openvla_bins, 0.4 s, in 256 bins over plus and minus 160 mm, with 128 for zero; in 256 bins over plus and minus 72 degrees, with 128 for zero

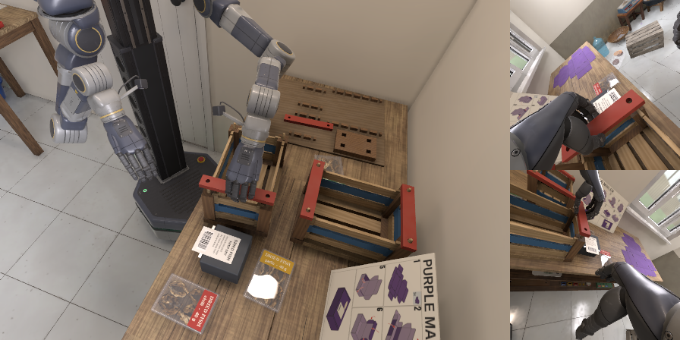R -316 -26 803, -6 62 78, 65 63 -44, 96, tips 15 -12 123, 21 106 124, 4 106 125, -13 107 122, -28 104 102. L -47 48 760, -7 62 78, 33 -73 60, 29, tips 15 -25 124, 20 -69 125, 4 -68 125, -13 -67 122, -27 -66 109. Base. Camera 826, 6 -62 -78

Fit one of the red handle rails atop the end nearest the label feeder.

128 128 128 128 128 128 255 128 128 128 128 128 128 128 128 128 128 128 128 128 128 128 129 132 130 127 126 126 38 128 128 128 128 128 128 128 128 128 128 128 128 128 128 128 128 128 128
